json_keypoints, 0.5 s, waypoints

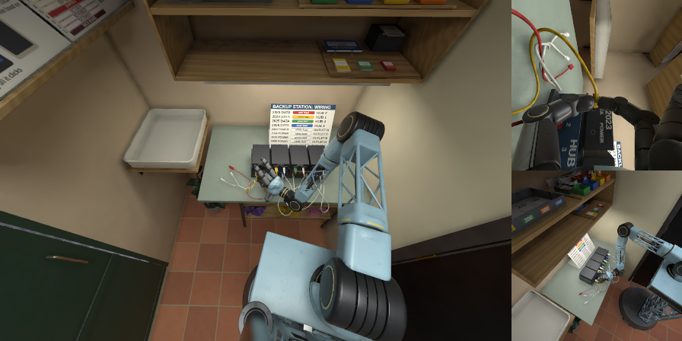R 549 376 107, 37 93 0, 0 0 100, 3, tips 0 -16 157, 30 126 155, 0 11 159, -30 126 155. Base. Camera 8 224 999, 53 16 -83, 28 -96 0
{"arm": {"points": [504.2, 264.3, 107.3, 548.8, 375.8, 95.8, 548.8, 375.7, 119.2], "thumb": [0.0, -15.9, 156.8], "index": [30.3, 126.4, 155.4], "middle": [0.0, 10.8, 158.6], "ring": [-30.3, 125.7, 155.4]}, "base": [0.0, 0.0, 0.000]}

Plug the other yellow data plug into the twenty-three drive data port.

{"arm": {"points": [511.8, 275.5, 103.4, 565.0, 383.3, 96.6, 565.1, 382.6, 116.6], "thumb": [0.0, 1.6, 145.5], "index": [30.3, 126.7, 155.3], "middle": [0.0, -16.3, 140.1], "ring": [-30.3, 125.0, 155.8]}, "base": [0.0, 0.0, 0.001]}
